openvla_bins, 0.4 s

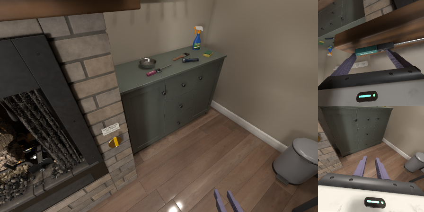R 228 318 518, 8 -17 98, 100 6 -7, 34. L -172 -339 374, -29 0 96, -93 22 -28, 119. Base. Head 6 40. Camera 1367, 0 -77 -64

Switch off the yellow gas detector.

128 128 128 128 128 128 69 130 110 105 130 128 125 236 128 128 128 128 128
